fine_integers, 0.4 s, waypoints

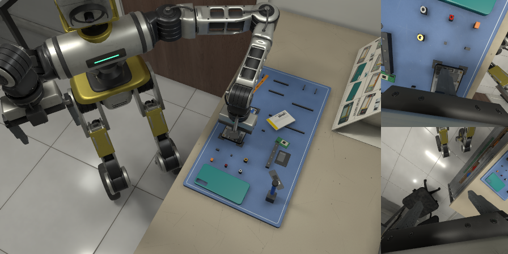R 359 -183 381, 0 0 -100, 0 100 0, 110. L 369 309 35, 0 0 -100, -77 -64 0, 0. Base. Camera 910 -45 1059, -52 19 -83, 40 92 -4
35892,-18333,38133,0,31396,-35,11000,36907,30926,3489,-28455,13293,11,0,0,0,0

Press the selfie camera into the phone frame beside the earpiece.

35892,-18332,38133,0,31395,-35,11000,36907,30928,3040,-28458,13287,17,46,-11,-4,0
